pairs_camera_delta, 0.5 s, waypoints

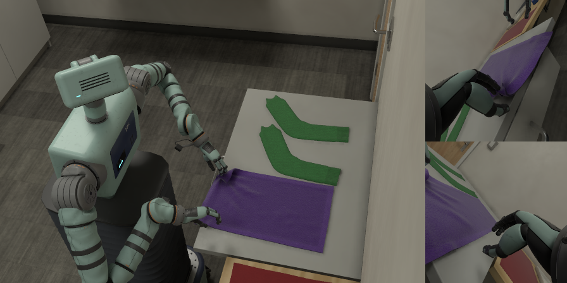R -5 268 1760, 52 55 65, 85 -42 -33, 34, tips 13 16 105, 18 63 105, 4 63 105. L 18 108 1972, 28 77 57, -67 -27 69, 34, tips 12 -16 105, 18 -63 105, 3 -62 105. Base. Camera 2320, -10 -68 -73

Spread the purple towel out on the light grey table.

R: position x=+0 y=+0 z=+0 rotation rx=-0.2 ry=-0.3 rz=+0.4 grip=-1 thumb thumb_x=+0 thumb_y=-1 thumb_z=+0 middle middle_x=+0 middle_y=+1 middle_z=+0 | L: position x=+2 y=+0 z=-1 grip=-1 thumb thumb_x=+0 thumb_y=+1 thumb_z=+0 index index_x=+0 index_y=+2 index_z=+0 middle middle_x=+1 middle_y=-1 middle_z=+0 | base forward=+0 left=+0 turn_left=+0.0
